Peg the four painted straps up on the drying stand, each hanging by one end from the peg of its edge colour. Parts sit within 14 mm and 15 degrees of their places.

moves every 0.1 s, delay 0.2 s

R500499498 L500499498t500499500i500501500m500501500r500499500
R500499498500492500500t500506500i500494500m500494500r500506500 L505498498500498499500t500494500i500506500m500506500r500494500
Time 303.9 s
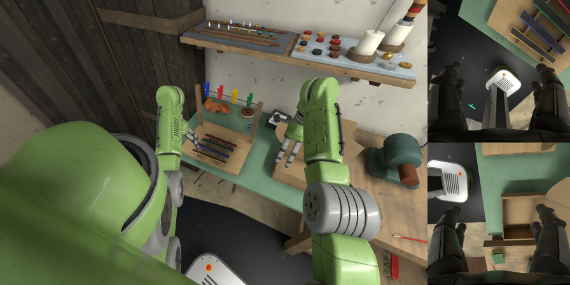C550 R572631351498600501547500588126t518426647i518574647m482574647r482426647e559584275 L463650373500600500600500507126t518574647i518426647m482426647r482574647e467608298

R500499498501479500500t500512500i500489500m500489500r500511500e501501501 L514497498499495496500t500488500i500512500m500512500r500488500
R500499498501466500500t500511500i500489500m500489500r500511500 L523495499497491494500t500489500i500512500m500512500r500488500
R501500498501455499500t500509499i500489499m500490499r500511499e500500502 L530494499496487492500t500491500i500511500m500511500r500489500e502497507
R501499499501449499500t500506500i500489500m500489500r500511500 L536493498495486490500t500494500i500511500m500511500r500489500e504499508
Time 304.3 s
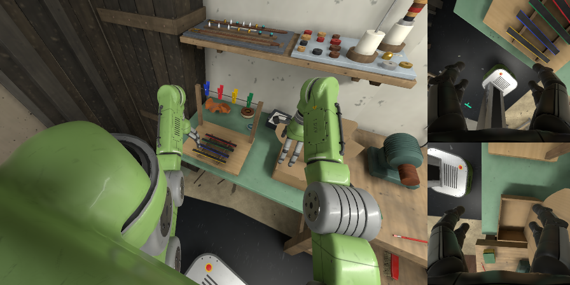C550 R572630351498600501527500596114t518435647i518565647m482565647r482435647e559584275 L467649372504600499599496512114t518565647i518435647m482435647r482565647e467608298

R500500498501448500500t500505500i500489500m500489500r500511500 L539493497495485490500t500495500i500511500m500511500r500489500
R500498498501449500500t500506500i500488500m500488500r500512500 L542492498496485490500t500495500i500511500m500511500r500489500
R500499498501449499500t500507500i500489500m500489500r500511500 L544492497496486489500t500493500i500511500m500511500r500489500e507505505
R500499498501448499500t500508500i500489500m500489500r500511500 L544492497496486489500t500492500i500511500m500511500r500489500e507504504
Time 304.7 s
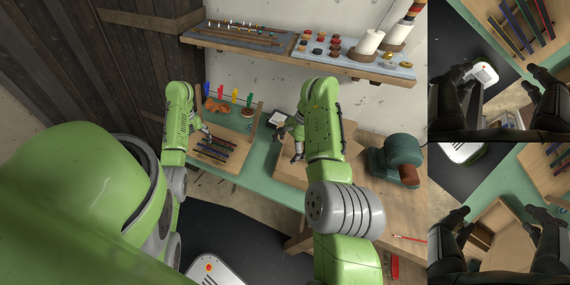C550 R572631351498600501454498589093t518443647i518552647m482552647r482448647e559582275 L484647372518598494593485534092t518556647i518448647m482448647r482552647e469608301

R500499498501448500500t500508500i500488500m500488500r500512500 L543493497495485490500t500491500i500512500m500512500r500488500e507505503
R500499498501448500500t500508500i500488500m500488500r500512500 L540493497495485490500t500491500i500512500m500512500r500488500e506509503
R500499498501448499500t500509500i500488500m500488500r500512500 L536493498496486489500t500491500i500505500m500505500r500495500e505514503
R500500498501448499500t500509500i500488500m500488500r500512500 L530495497497488491500t500492500i500505500m500505500r500495500
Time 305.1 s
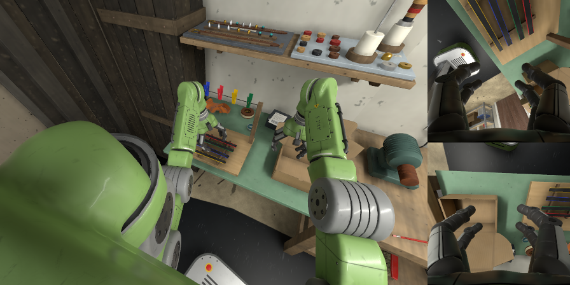C550 R572631351498600501405498531069t518453647i518538647m482539647r482462647e559578274 L503644371534594493580475555069t518547647i518462647m482462647r482538647e472610303

R500499498501448499500t500511500i500495500m500495500r500505500 L524495498497490493500t500490500i500503500m500503500r500497500
R497503493503459496500t500512500i500495500m500495500r500505500 L516496498498494495500t500496500i500508499m500508499r500492499
R493510484507476491500t500512500 Lt500486497i500523494m500523494r500477494
R489517475509487488500t500507498i500486496m500486496r500514496 Lt500496500i500500499m500500499r500500499
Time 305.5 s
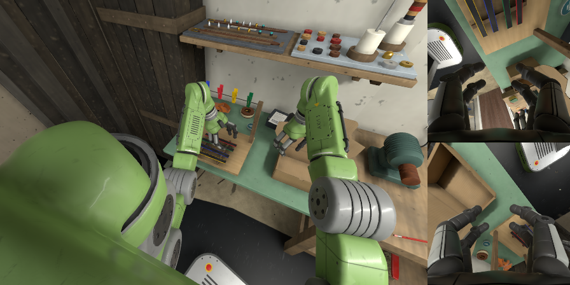C550 R572630350499600501410500456046t518465647i518527647m482528647r482473647e559577274 L516641371546589495566470569051t518535647i518468647m482468647r482532647e474615303

R486522468510490487500t500502500i500499500m500499500r500501500 L499498497i500494501m500494501r500506501
R486526465509491487500t500501500 Lt500503501
R486527464509491487500
R488525468508492489500
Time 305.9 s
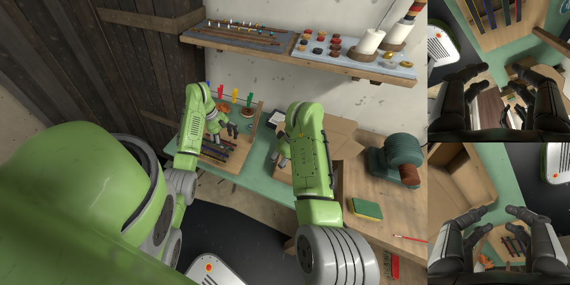C550 R567638341515597517424522439031t518474646i518521646m482521646r482479646e552590257 L517641371547588495565469569042t518530647i518472646m482472646r482528646e475616304

R490521474505494491500
R493515482503496495500
R497506492501498498500
hold
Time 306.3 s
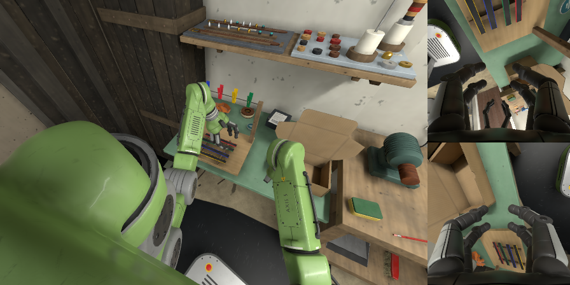C550 R563647329528592529436540435034t518475646i518524647m482525647r482476647e546605237 L517641371547588495565469569045t518531647i518469647m482469647r482531647e475616305

hold
hold
hold
hold
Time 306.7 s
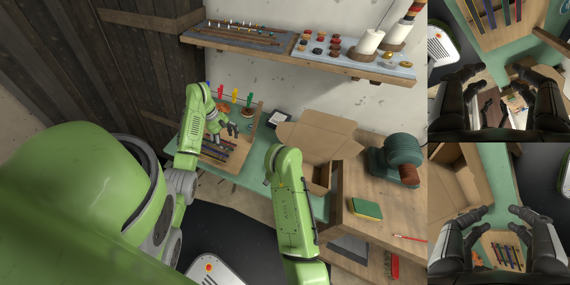C550 R562648328528591530436541434034t518475646i518525647m482525647r482475647e546607234 L517641371547588495565469569045t518531647i518469647m482469647r482531647e475616304

R500499497 L500498497
R500499497
hold
hold
hold
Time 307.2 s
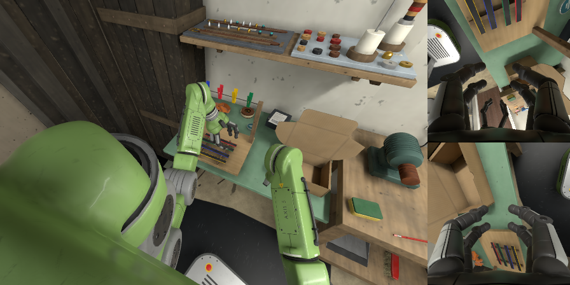C550 R562648328528591530436541434034t518475646i518525647m482525647r482475647e546607234 L517641371547588495565469569045t518531647i518469647m482469647r482531647e475616304

B503506505
B509517513
L499500501500499500500 B515529521
B520539528
B523547535
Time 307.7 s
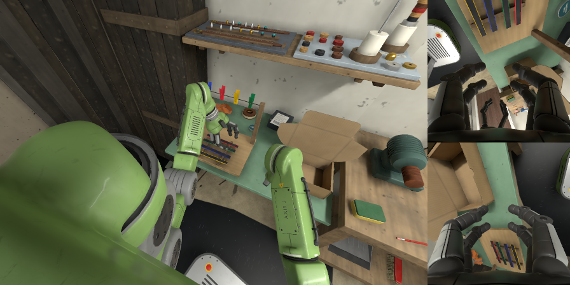C550 R562648329528591530436541435034t518475646i518525647m482525647r482475647e544607236 L516640372547588495565469569045t518531647i518469647m482469647r482531647e473616307

B526553539
B527555541
B527555541
B525551539
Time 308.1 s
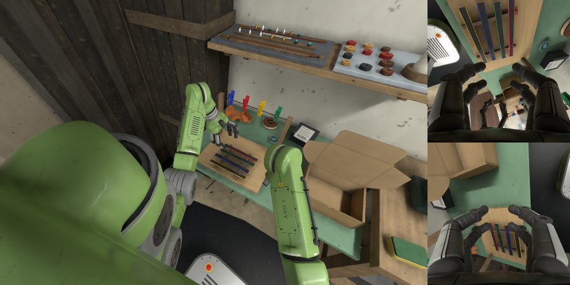C550 R562648328528591530436541434034t518475646i518525647m482525647r482475647e545607234 L516641371547588495565470570045t518531647i518469647m482469647r482531647e474616304

B522545534
B519538526
B514528520
B508516513
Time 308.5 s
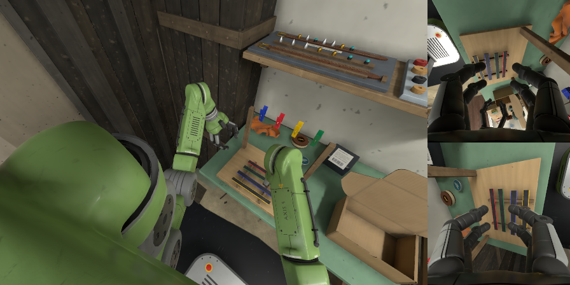C551 R561648327528591530436540434034t518475646i518525647m482525647r482475647e543607232 L515641370547588495565470570045t518531647i518469647m482469647r482531647e472616302

hold
hold
hold
hold
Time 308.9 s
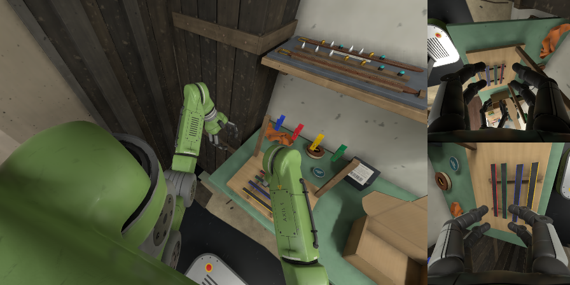C551 R561648326528591529437541434034t518475646i518525647m482525647r482475647e545607230 L515641369547588495565469570045t518531647i518469647m482469647r482531647e474616300

hold
hold
hold
hold
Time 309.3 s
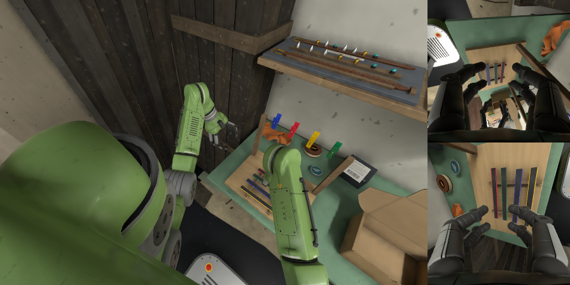C550 R560648328528591530436541435034t518475646i518525647m482525647r482475647e542607234 L514640371547588495565469570045t518531647i518469647m482469647r482531647e471616304

hold
hold
R503508503
R507518509
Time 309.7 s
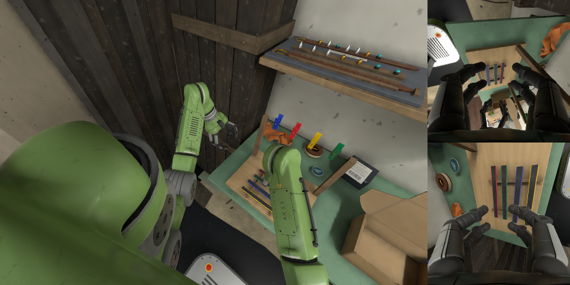C550 R560648327528591530436541435034t518475646i518525647m482525647r482475647e543607232 L515641370547588495565469570045t518531647i518469647m482469647r482531647e472616302

R511526514497500502500
R514530516495500505500
R517534517492500508500
R518536517490500510500
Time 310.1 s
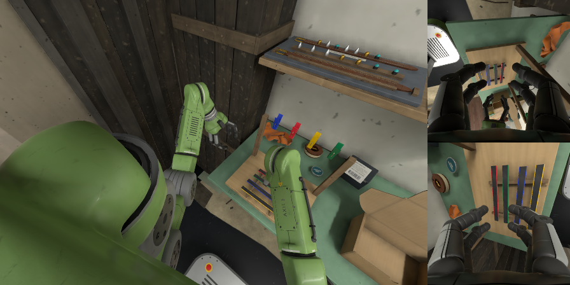C550 R564655331527592528436539434034t518475646i518525647m482525647r482475647e544609237 L515641370547588495565469570045t518531647i518469647m482469647r482531647e472616303

R518535517489499511500
R516533516489499510500
R512527513492500508500
R509520510494500506500
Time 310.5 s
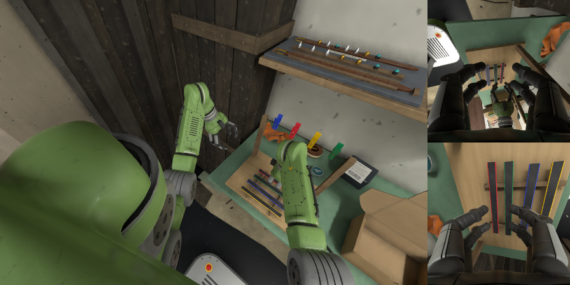C550 R571671338513598514432519429034t518475646i518525647m482525647r482475647e550608252 L515641370547588495565469570045t518531647i518469647m482469647r482531647e472616303

R504511504e511504517 Le503499504
R500503500500500501500
hold
hold
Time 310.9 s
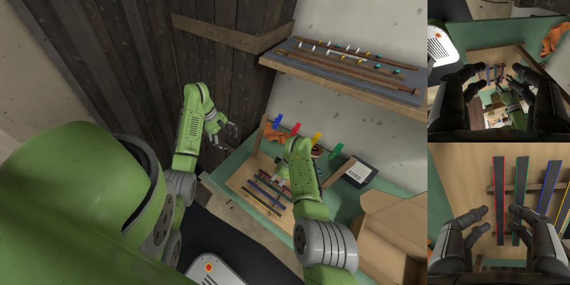C550 R575679342504600503431505428034t518475646i518525647m482525647r482475647e555606264 L514640370547588495565469570045t518531647i518469647m482469647r482531647e471615302

hold
hold
R498500500
R497500501
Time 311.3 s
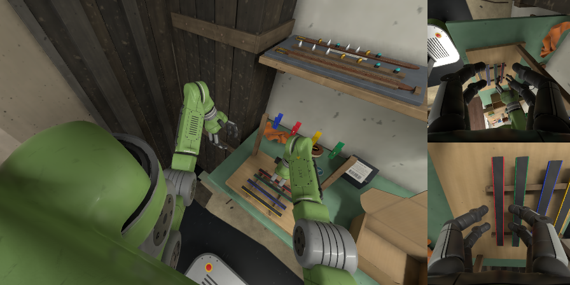C550 R576679342504600504431505428034t518475646i518525647m482525647r482475647e556607264 L515639370547588495565469570045t518531647i518469647m482469647r482531647e471615303

hold
hold
R498501499i500499500m500499500r500501500 L499499499
R498506499t500504500i500495500m500495500r500505500 L505494499
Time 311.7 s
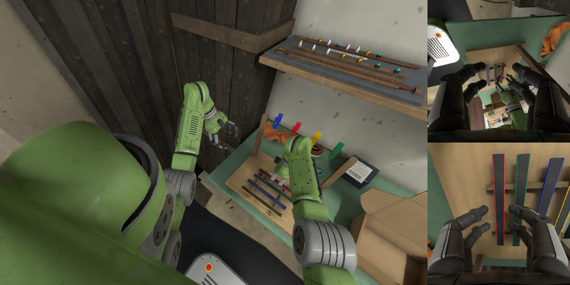C550 R575679343504600504431505428034t518475646i518525647m482525647r482475647e555607264 L514640370547588495565469570045t518531647i518469647m482469647r482531647e471615302

R498511498 L513487498
R498512498t500504500i500495500m500495500r500505500 L523478498
R498510498t500504500i500494500m500494500r500506500 L531471497499500501500
R499506499t500504500i500495500m500495500r500505500 L535468496
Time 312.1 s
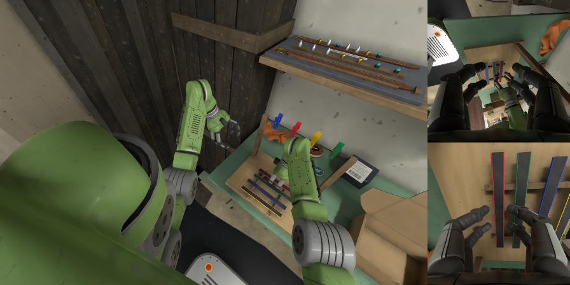C550 R575681343504600504431505428028t518478646i518521647m482522647r482479647e555608265 L518637370547588495565469570045t518531647i518469647m482469647r482531647e473613303

Rt500504500i500495500m500495500r500506500 L535468495499500501500
Rt500504500i500501500m500498500r500501500 L535468496498500501500
Rt500501500i500498499m500497499r500503499 L535469496498500501500e524472515
Rt500503499i500494498m500494498r500507497e503501504 L535470496498500501500e525470513
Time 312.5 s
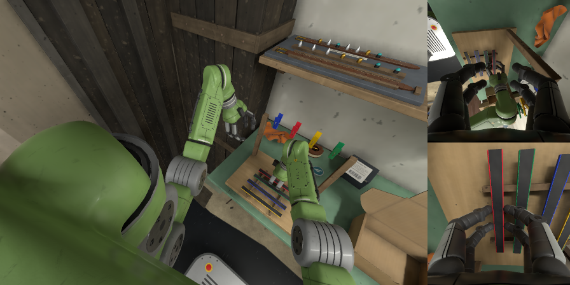C550 R575684342504600504431505428018t518482646i518516647m482517647r482483647e555609265 L533624368545589494565472570045t518531647i518469647m482469647r482531647e480606308

R498500499 L536470495498500501500e526473514
R498495499 L537471495498499501500
R499489499500499500500 L538472495499499501500
R498485499500498498500 L539476495499500501500
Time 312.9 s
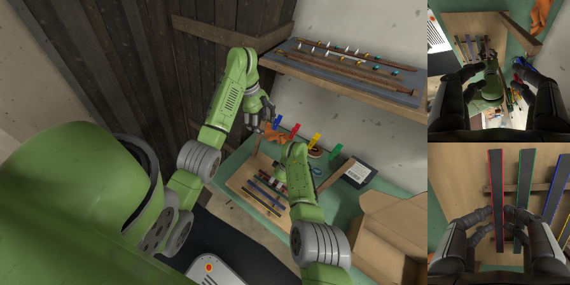C550 R575686342504600504431505428017t518483647i518515646m482516647r482484647e555611265 L549613366543590491566476571045t518531647i518469647m482469647r482531647e489595313

R497484499500497495500r500506498 L539480494499500501500
R496486500500495492500 L536492493499500501500
R496488501500492489500 L532505493
R495489501500490486500 L523516494
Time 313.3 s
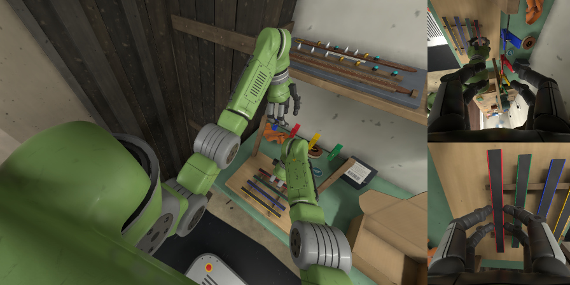C550 R574681342507600504433508426017t518483647i518515646m482516647r482484647e554610263 L567602364540591489567480572045t518531647i518469647m482469647r482531647e501585317

R494488501500489485500 L514522496500499499500
R493488501501489484500 L508522496
R494488501501490485500 L504517497
R495491501500492488500 L502512497500500500500
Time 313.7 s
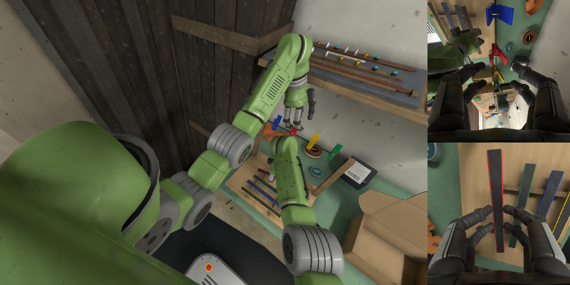C550 R573676343525597507447519418017t518483647i518515646m482516647r482484647e548610262 L579608362539591488567481572045t518531647i518469647m482469647r482531647e508588318

R497493501500494491500 L501508498
R498497500500497495500
R498499499500499498500
R498500499
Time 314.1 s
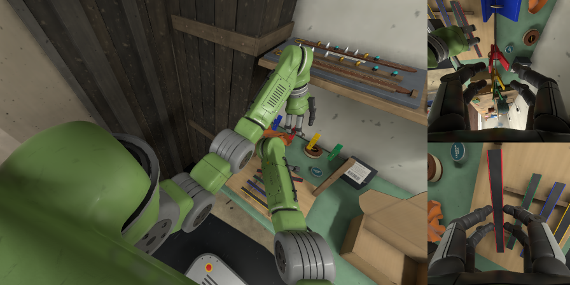C550 R573672344541591512462528412017t518483647i518515646m482516647r482484647e544610259 L582613361539591488566481572045t518531647i518469647m482469647r482531647e510592318

hold
L497500499
hold
L496501499
L495501500
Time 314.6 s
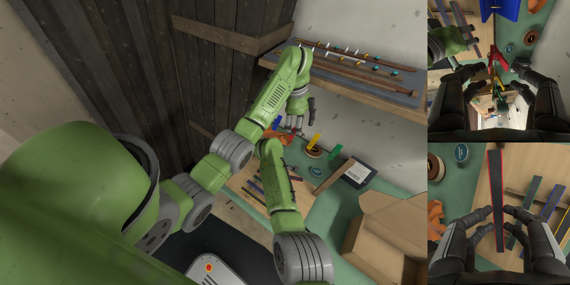C550 R573671344542590512463529412017t518483647i518515646m482516647r482484647e544611259 L582613361539591488566481572045t518531647i518469647m482469647r482531647e510593318

L495501500
hold
hold
hold
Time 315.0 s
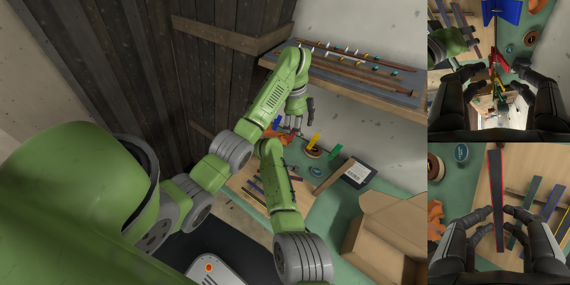C550 R573672344542590512463529412017t518483647i518515646m482516647r482484647e544611259 L581614362539591488566481572045t518531647i518469647m482469647r482531647e509593318

R498498500500497496500 L499499498t500495500i500504500m500504500r500496500
R497496500500495492500 L500498497500501500500t500490500i500510500m500510500r500490500
R496493501501492489500 Lt500488500i500512500m500512500r500488500
R496492502501490486500 Lt500488500i500512500m500512500r500488500
R496493502501490485500 Lt500501500i500502500m500512500r500488500
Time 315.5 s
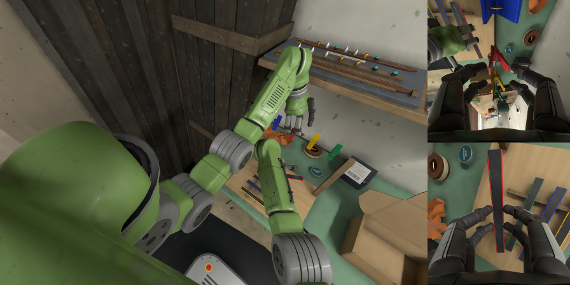C550 R572671344546588514468531410017t518483647i518515646m482516647r482484647e542611258 L582614361539591488567481572037t518526647i518473647m482473647r482527647e510593317

R496492503501490485500 Lt500489495i500516494m500513495r500487495
R498492504501490485500 Lt500477489i500532485m500525486r500475486
R499494504501490485500 L498500500t500468484i500542476m500532478r500468478
R499494505501490485500 L499499501i500540477m500524484r500476484
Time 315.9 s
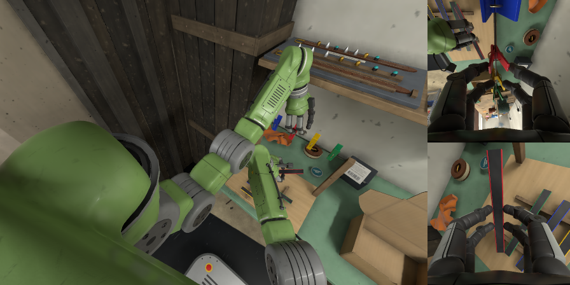C550 R572667346561576523489537408017t518483647i518515646m482516647r482484647e539614254 L582614361539591487567481572028t518522647i518478647m482488646r482512646e510593318

R499494505501490485500 L498499501t500468484i500534481m500525485r500475485
R500494506501490485500 L498499500
R500495506501490485500 L498499500
R501495506501490486500 L498499500m500525484r500475484
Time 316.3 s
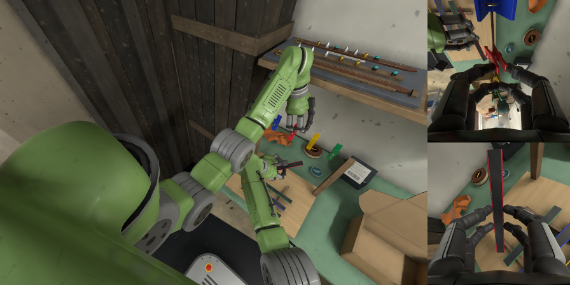C550 R572664349572561534511538408017t518483647i518515646m482516647r482484647e536617251 L582614361539591487567482572013t519516645i518487644m482495640r482505641e510592318

R502496506501490486500 L499500500
R502497507501490485500 L499500500
R502497507501489485500
R502498507501489485500 L498500500
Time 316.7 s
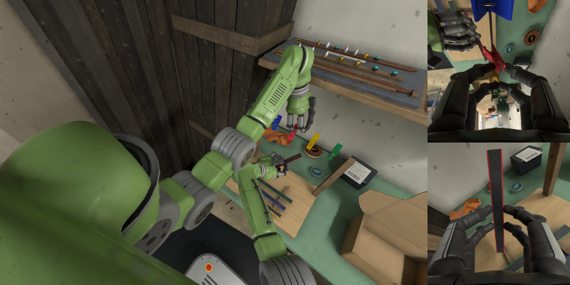C550 R574661352577544546533534412017t518483647i518515646m482516647r482484647e536620248 L583614362538591487567482572011t519514645i518487644m482495641r482505641e511591319

R502499507501490485500
R502500507501490485500
R502500507501490485500
R501500506501490485500 Le500495498
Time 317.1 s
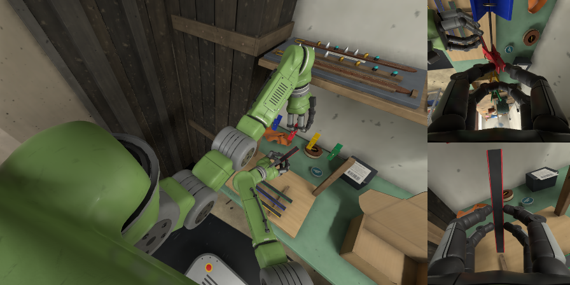C550 R575660356577526558553525419017t518482647i518515646m482516647r482484647e537624245 L583614362538591487567482572011t519514645i518487644m482495641r482505641e511591319

R501501505501490486500 Le500495500
R501502505501491487500
R501501505501492489500
R500500504501494492500
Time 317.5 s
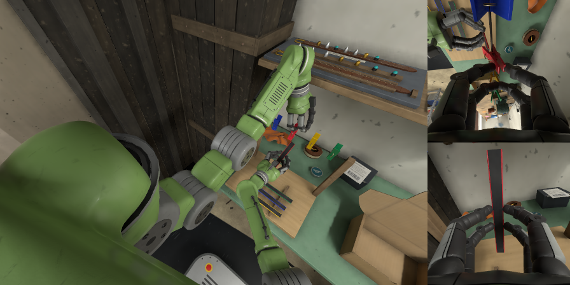C550 R576659359571510569568512428017t518482647i518515646m482516647r482484647e539629243 L583614363538591487567482572011t519514645i518487644m482495641r482505641e511590318

R500500502500496495500
R500500501500498497500
hold
R499499500
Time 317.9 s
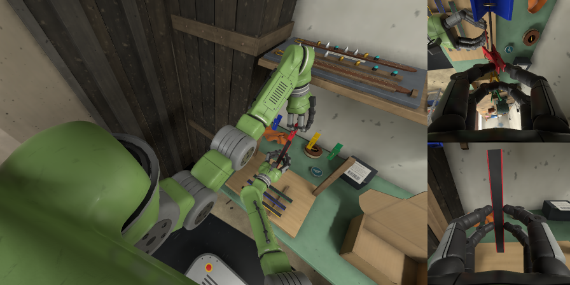C550 R577659361565501576576504435017t518482647i518515646m482516647r482484647e540631242 L583614363538591487567482572011t519514645i518487644m482495641r482505641e510589318

hold
hold
R498500500
hold
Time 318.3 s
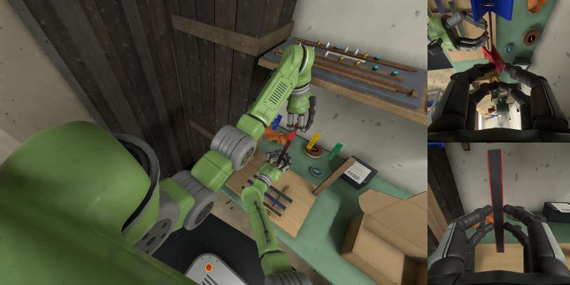C550 R577659362565500576576503435017t518482647i518515646m482516647r482484647e541631242 L583614363538591487567482572011t519514645i518487644m482495641r482505641e510589318

R498499500500499500500
R499497500500497499500
R499494500500496499500
R499490500500497499500
R499486500
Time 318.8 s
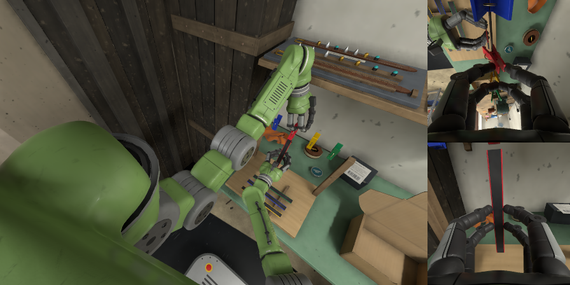C550 R577659362563500578578502437017t518482647i518515646m482516647r482484647e541631241 L583614363538591487567482572011t519514645i518487644m482495641r482505641e511589318

R499486500 Li501532482
R500488501
R499494501
hold
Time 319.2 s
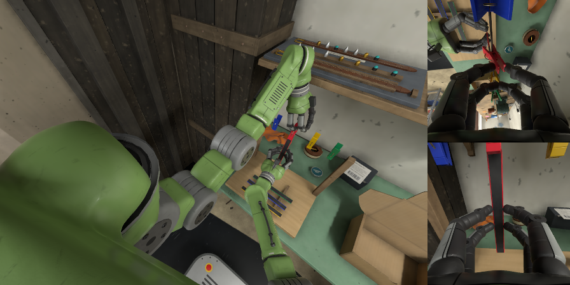C550 R578653362561499579579502439017t518482647i518515646m482516647r482484647e541631239 L583614363538591487567482572011t519514645i518487644m482495641r482505641e510589318

R498499500
Lt499473484i501532482
Li501532482
Li501532482
L496500498501500498500t500485493i501517493m500513493r500487493
L495500496t501500500i500501500m500501500r500499500
